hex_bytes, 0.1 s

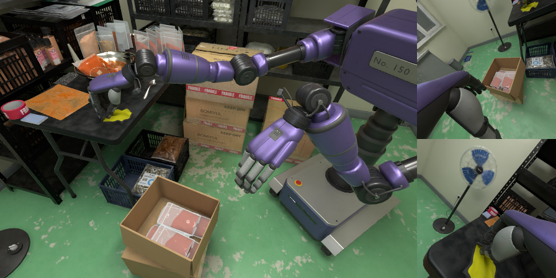R -472 631 845, -28 96 0, -96 -28 2, 0, tips 25 72 218, 38 95 222, 7 94 219, -22 92 213, -49 96 192. L 230 676 565, 10 99 6, 86 -12 50, 168, tips 26 19 216, 37 -182 218, 7 -183 219, -22 -184 213, -49 -181 180. Camera 1402, 2 68 74, 100 -3 0

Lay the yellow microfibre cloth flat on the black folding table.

8028177F8800800800C9C7FA7A77FA80384680480B7EF7F88097ED7FE81280C7F8800800800800800800000800800800800800800800800800800800800800800800
